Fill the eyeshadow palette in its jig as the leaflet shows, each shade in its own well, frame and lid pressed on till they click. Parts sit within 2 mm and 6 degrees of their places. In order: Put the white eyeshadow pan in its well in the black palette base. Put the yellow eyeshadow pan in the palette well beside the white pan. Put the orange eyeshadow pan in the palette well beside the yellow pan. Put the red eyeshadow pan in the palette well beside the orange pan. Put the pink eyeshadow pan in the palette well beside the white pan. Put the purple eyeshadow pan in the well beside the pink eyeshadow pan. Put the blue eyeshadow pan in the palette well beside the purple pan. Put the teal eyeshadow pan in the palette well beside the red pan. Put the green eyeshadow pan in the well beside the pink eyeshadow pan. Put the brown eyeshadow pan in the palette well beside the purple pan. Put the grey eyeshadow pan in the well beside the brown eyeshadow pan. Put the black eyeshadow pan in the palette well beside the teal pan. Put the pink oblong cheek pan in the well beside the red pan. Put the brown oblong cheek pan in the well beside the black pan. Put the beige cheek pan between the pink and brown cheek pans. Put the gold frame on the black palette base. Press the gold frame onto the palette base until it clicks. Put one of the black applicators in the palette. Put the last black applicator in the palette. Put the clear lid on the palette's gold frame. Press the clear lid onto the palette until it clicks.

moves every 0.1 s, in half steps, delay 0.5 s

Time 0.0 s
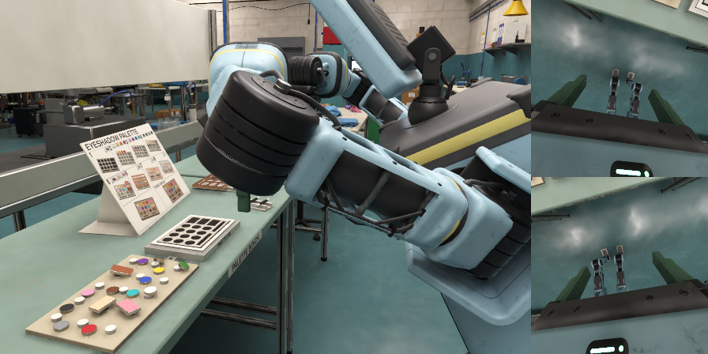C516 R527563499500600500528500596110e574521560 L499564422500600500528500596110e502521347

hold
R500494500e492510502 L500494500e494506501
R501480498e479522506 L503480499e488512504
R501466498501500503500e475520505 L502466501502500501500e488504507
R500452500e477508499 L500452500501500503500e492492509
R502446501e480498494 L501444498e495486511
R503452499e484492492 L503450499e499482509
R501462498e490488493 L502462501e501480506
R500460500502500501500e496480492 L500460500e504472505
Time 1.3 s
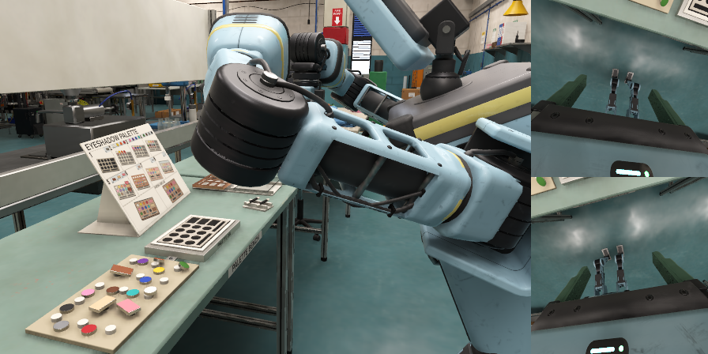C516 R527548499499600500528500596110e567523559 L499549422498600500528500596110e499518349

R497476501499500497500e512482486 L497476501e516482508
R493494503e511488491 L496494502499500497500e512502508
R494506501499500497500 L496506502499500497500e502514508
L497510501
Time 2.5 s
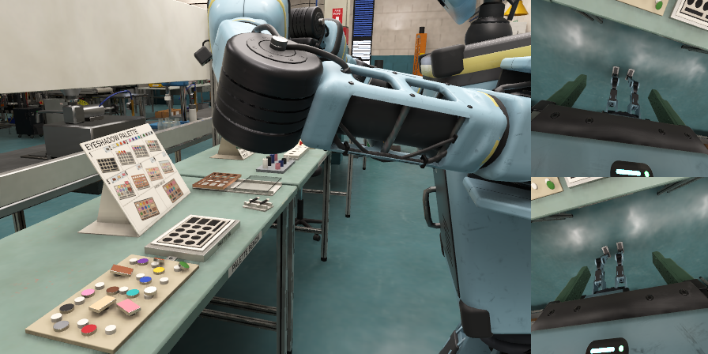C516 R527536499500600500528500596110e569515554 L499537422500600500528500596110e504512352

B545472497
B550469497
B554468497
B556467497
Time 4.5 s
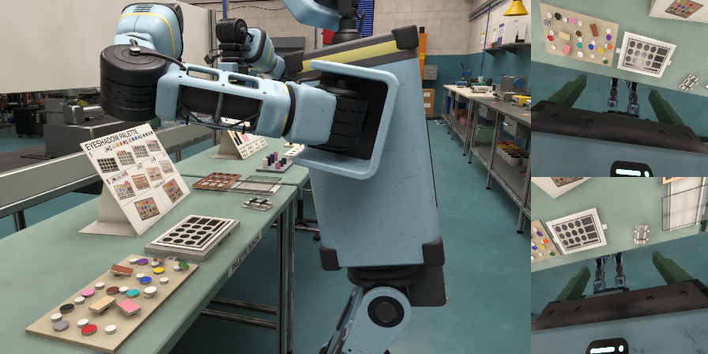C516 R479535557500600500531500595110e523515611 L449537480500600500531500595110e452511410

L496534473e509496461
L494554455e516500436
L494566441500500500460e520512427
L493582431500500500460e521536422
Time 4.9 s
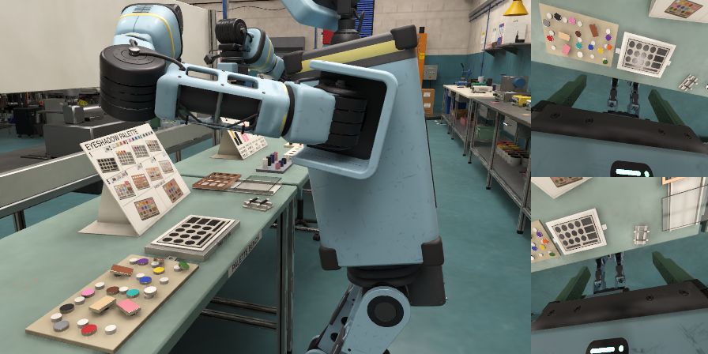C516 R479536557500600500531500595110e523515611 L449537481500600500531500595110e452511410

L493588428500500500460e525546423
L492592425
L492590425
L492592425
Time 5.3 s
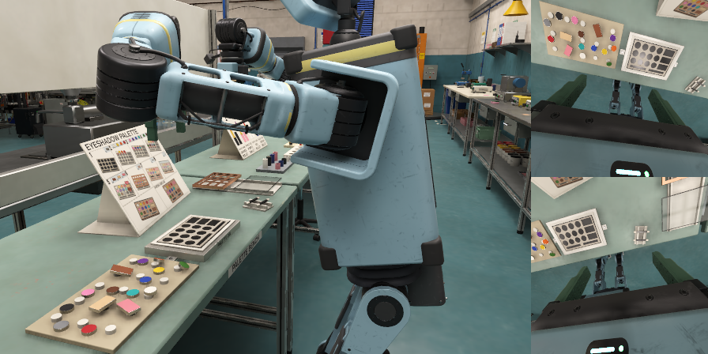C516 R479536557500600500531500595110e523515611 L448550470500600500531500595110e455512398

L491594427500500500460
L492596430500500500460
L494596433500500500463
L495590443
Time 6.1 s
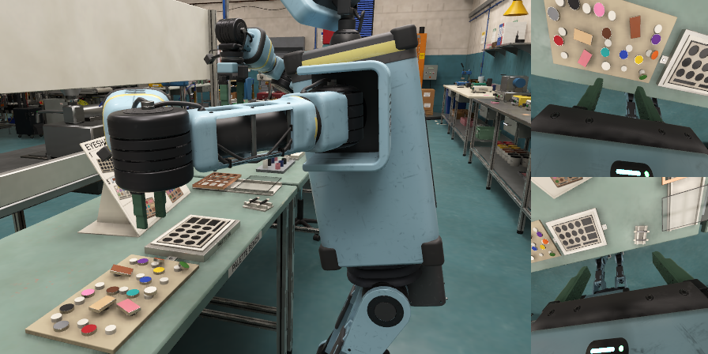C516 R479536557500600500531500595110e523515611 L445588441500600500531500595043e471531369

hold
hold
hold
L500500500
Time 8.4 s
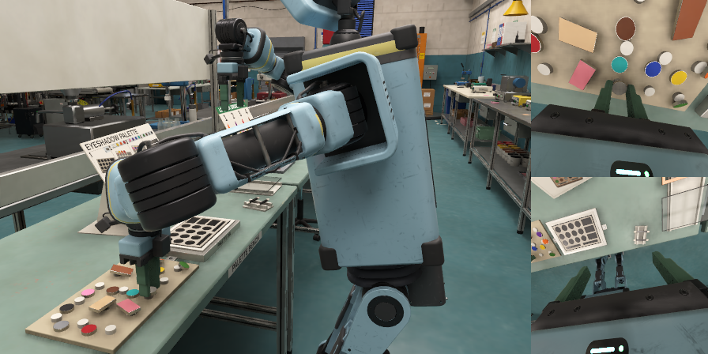C516 R479536557500600500531500595110e522515611 L444617434500600500530501595025e474540367

L497442537e479482517
L494442570e456486545
L490452601e438494574
L488466622
L488478629
L488486629
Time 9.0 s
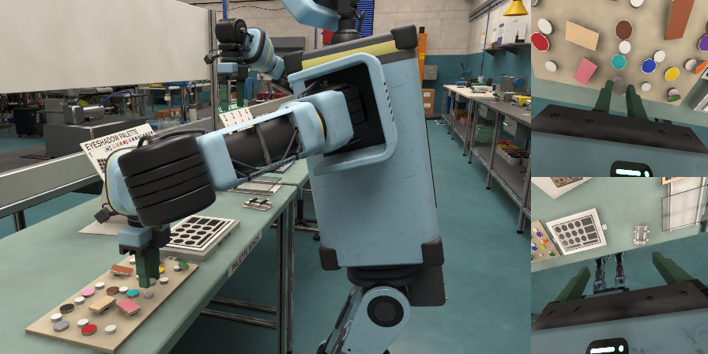C516 R479535557500600500531500595110e522515611 L444609437499600500530500595025e473537368

L488492629e454504619
L488502626e466504619
L490518616e480512609
L493532597e491520593
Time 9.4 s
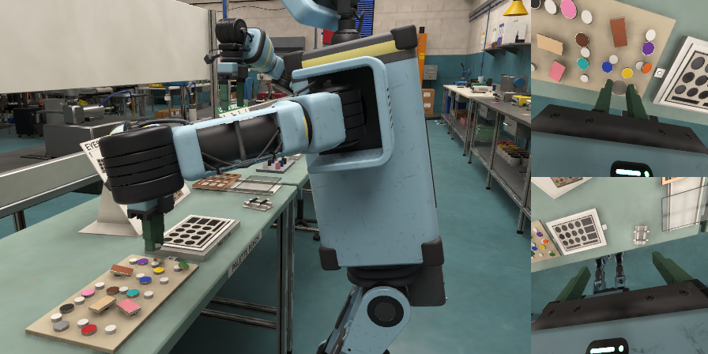C516 R479536557500600500531500595110e522515611 L442601462500600499530501595025e459537388

L496540557
L497540522502500501500
L498526503
L498510499
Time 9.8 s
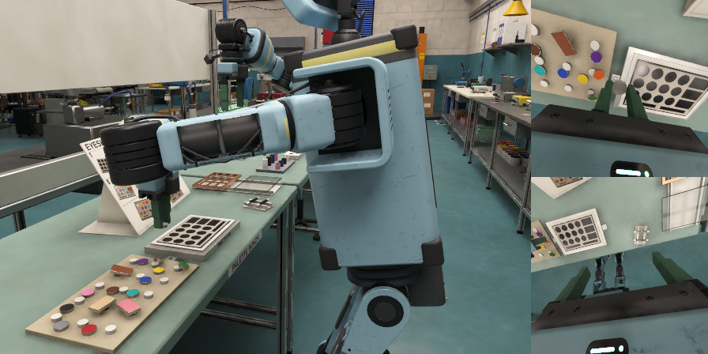C516 R479535557500600500531500595110e523515611 L439601489500600499530501595025e451539414

L498502499
hold
hold
hold
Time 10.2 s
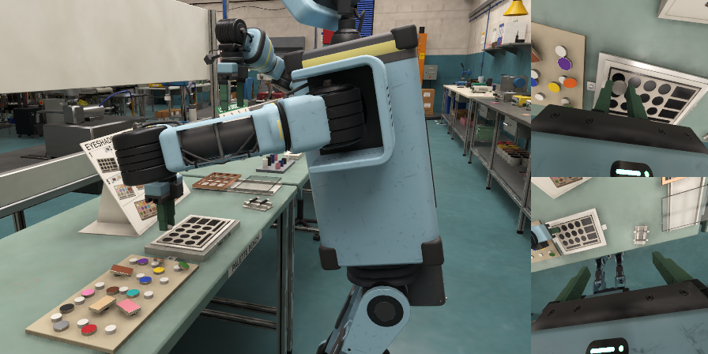C516 R479536557500600500531500595110e523515611 L439609497500600500530500595025e451543422

hold
L500508500
L498516499
L499520497
L499516497
L499510497
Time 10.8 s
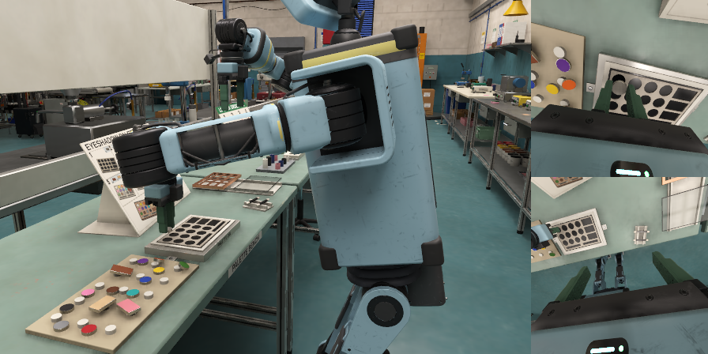C516 R479536557500600500531500595110e523515611 L439609497500600500530500595025e451543422

hold
hold
hold
hold
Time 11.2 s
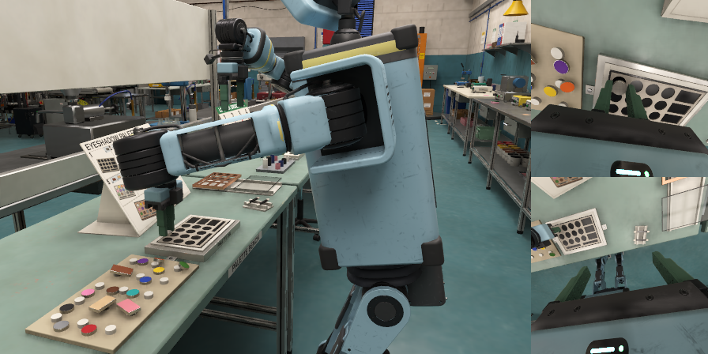C516 R479536557500600500531500595110e523515611 L438612496500600500530500595025e452545422

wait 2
L500504500499500497500
L501510503
L501510503
L500508500
L498506499
L497506501
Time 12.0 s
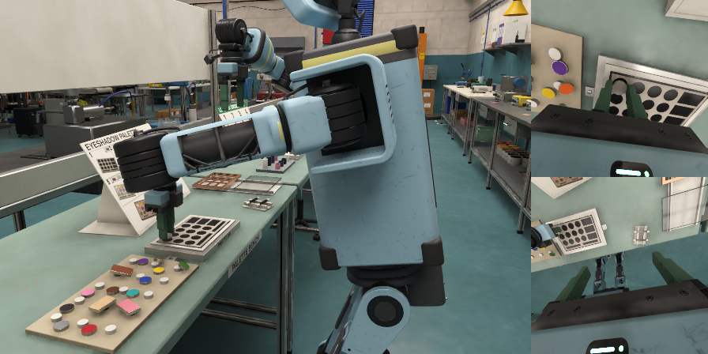C516 R479536557500600500531500595110e523515611 L438613496500600500530500595025e452546422

L499504502
hold
hold
hold
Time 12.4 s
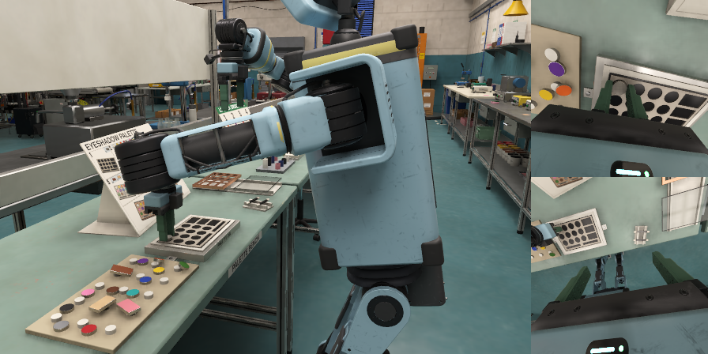C516 R479536557500600500531500595110e523515611 L438615496501600499530500595025e452547422

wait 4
L503502499
hold
L503504499
L503504499
hold
hold
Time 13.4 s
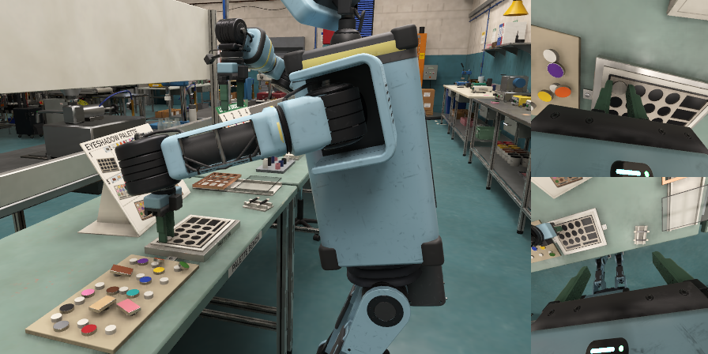C516 R479536557500600500531500595110e523515611 L438615496501600499530500595025e452547422

hold
hold
hold
hold
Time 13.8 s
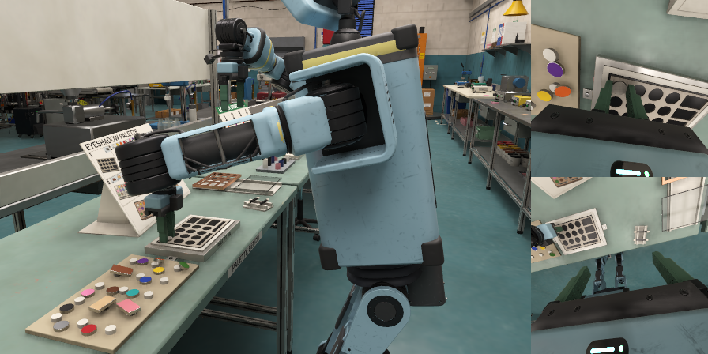C516 R479536557500600500531500595110e523515611 L439615496500600500530500595025e452547422

L503502499
L503498499
L503496499
L504494498
hold
L503502499
L503506499
L503506499500502500500
L503506499
hold
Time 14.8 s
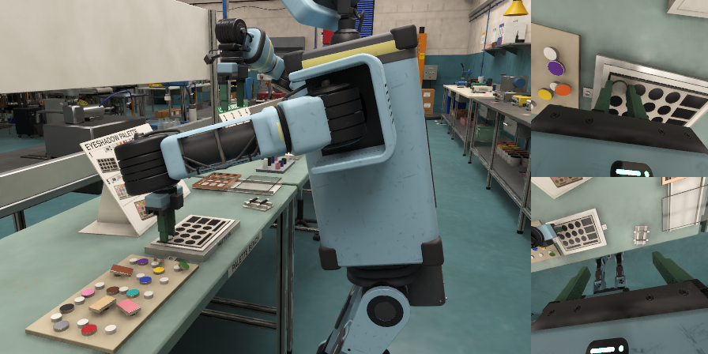C516 R479536557500600500531500595110e523515611 L439615496500600500530500595025e452547422

L503504499498500499500
hold
hold
hold
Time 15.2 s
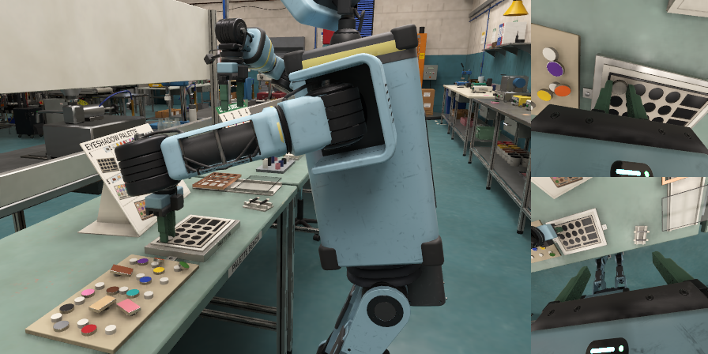C516 R479536557500600500531500595110e523515611 L439615496500600500530500595025e452547422

hold
L503502499500500500506
L503500499
hold
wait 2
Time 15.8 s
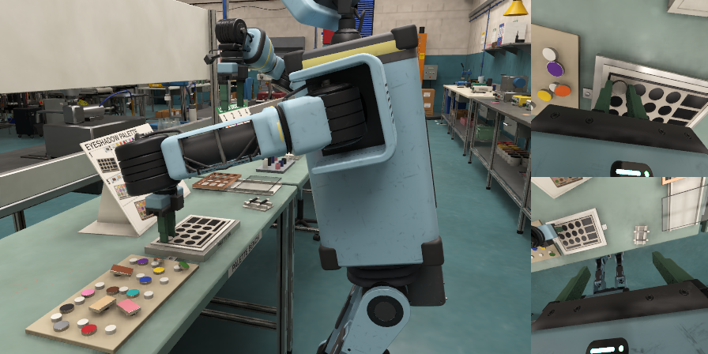C516 R479536557500600500531500595110e523515611 L439615496500600499530501595025e452547422

L501482498
L500464493500504500500
L501450474500520500500e494466469
L504448450500538500503
L508462423498552499500
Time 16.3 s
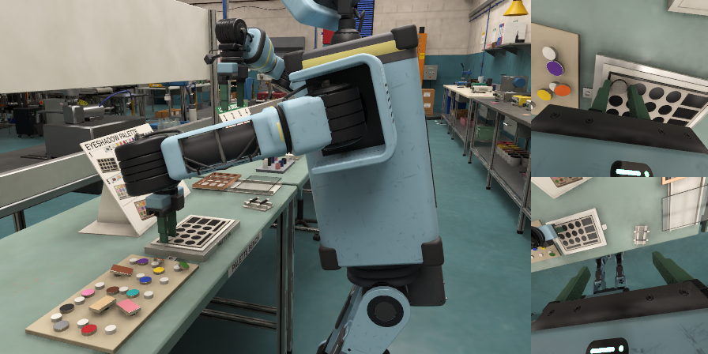C516 R479536557500600500531500595110e523515611 L439615496500600499530501595031e452547422

L509480407499562497500
L509498400501568498500
L508510402501568498500
L508526412498558499500e528494422
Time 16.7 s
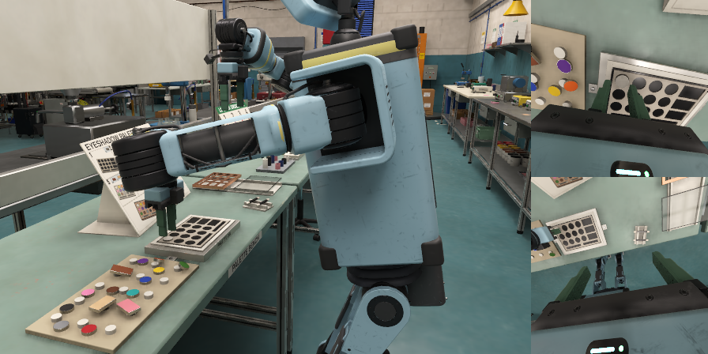C516 R479536557500600500531500595110e523515611 L440606491500600500544501590033e451541415

L508538431498546499500
L504540457500528500500
L502536479500512500500
L502522494
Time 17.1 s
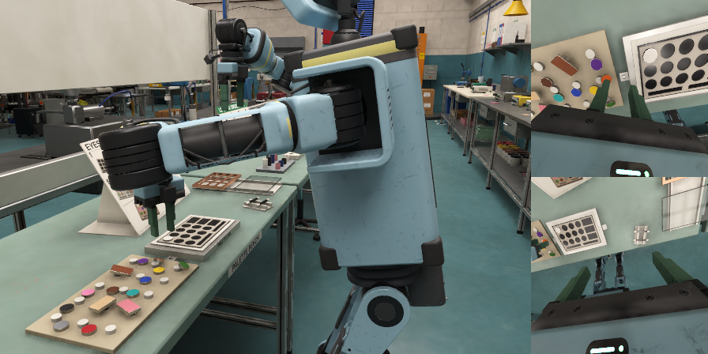C516 R479536557500600500531500595110e523515611 L441604472500600500577500563034e456539395

L500508500
hold
hold
hold
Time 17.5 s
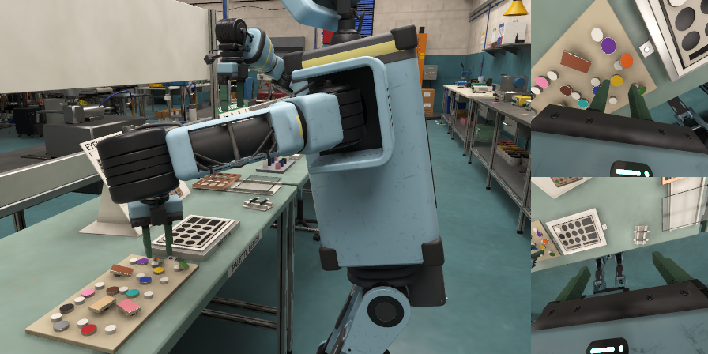C516 R479536557500600500531500595110e522515611 L443611460501600500592499539034e460540387

hold
hold
L498512499
L497522498
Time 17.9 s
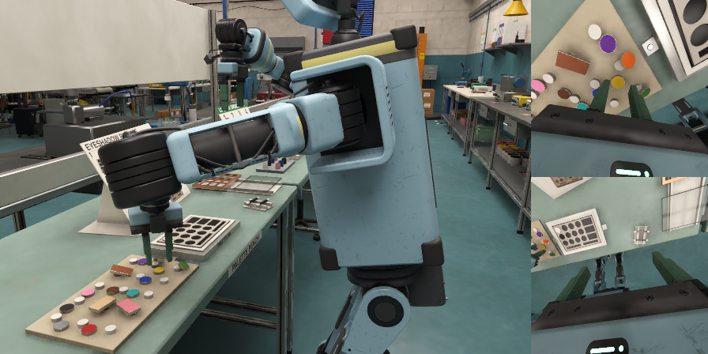C516 R479536557500600500531500595110e522515611 L443613459501600500592500538034e460540387

L497526498
L498522499
L500512500
L500504500
hold
L500500500499500502489
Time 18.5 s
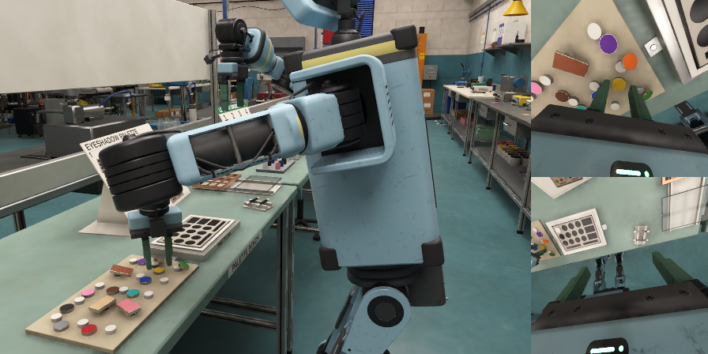C516 R479536557500600500531500595110e522515611 L442617459501600500592499538034e460542387

hold
hold
hold
hold
hold
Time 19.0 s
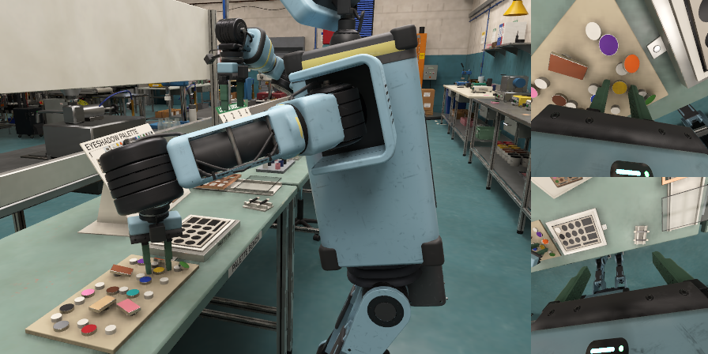C516 R479536557500600500531500595110e522515611 L442618459501600499592500538033e460543388

L500480500
L500458507
L499442533
L499438562501502498500e473474547
L497450594
L497468616500502500500
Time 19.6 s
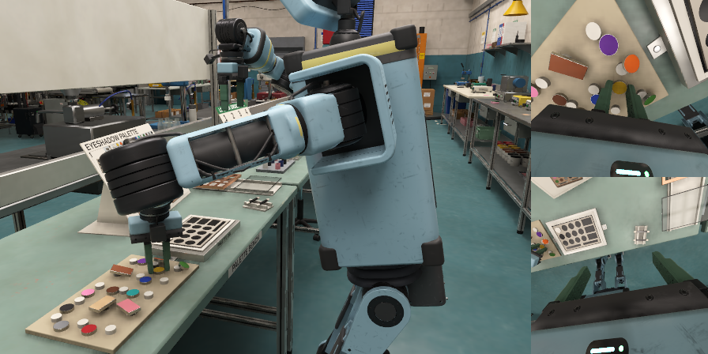C516 R479536557500600500531500595110e522515611 L442617459500600499592500538025e460542388

L499484627500504500500
L499496624502504501500
L499516610502504501500e491510607
L500534589e499516591
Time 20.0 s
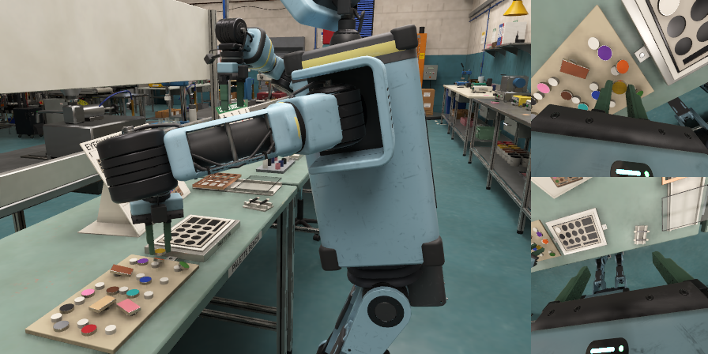C516 R479536557500600500531500595110e522515611 L442605472500600500593500538025e455538397

L500544553e505522557
L499544519
L496526502
hold
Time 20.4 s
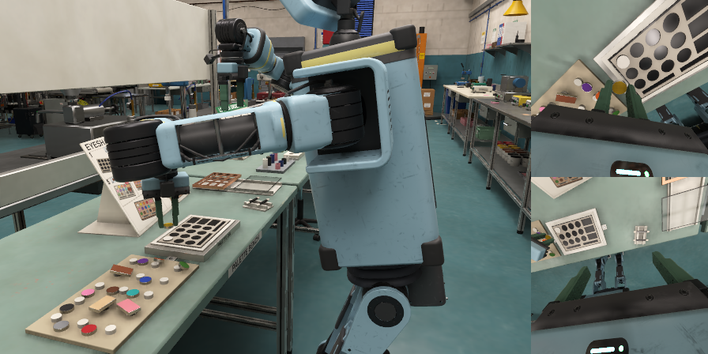C516 R479536557500600500531500595110e522515611 L442603495500600500594500535025e450539422

hold
hold
hold
hold
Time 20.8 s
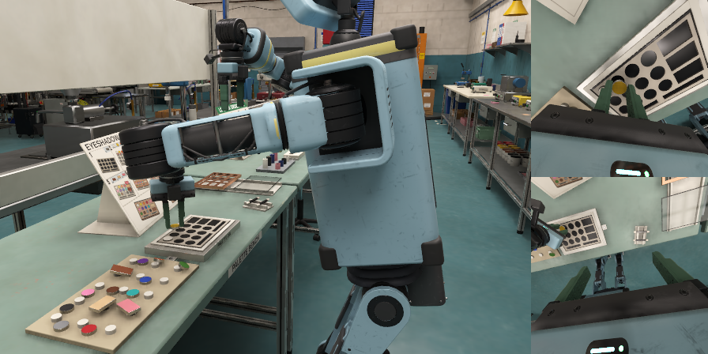C516 R479535557500600500531500595110e523515611 L442612505500600500594500535025e451543430

hold
L499508497
L499516497
L499516497
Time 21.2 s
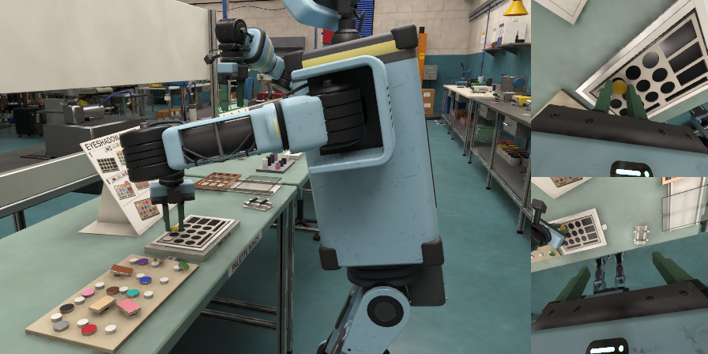C516 R479536557500600500531500595110e523515611 L441612505500600500594500535025e451544430

L498510499
L499506497
L501506498
hold
hold
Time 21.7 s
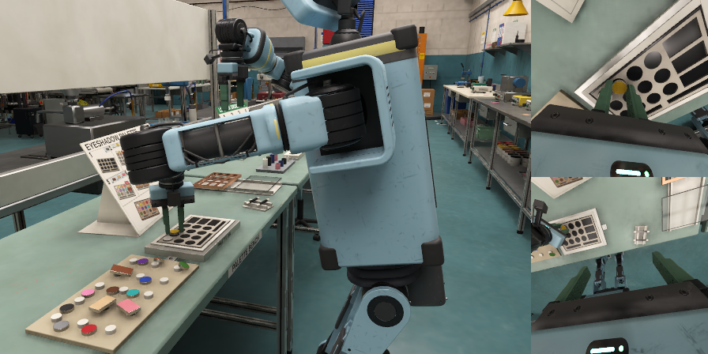C516 R479536557500600500531500595110e523515611 L441614504500600500594500535025e452545430

L500502500498502499500
hold
L500502500500500500500
hold
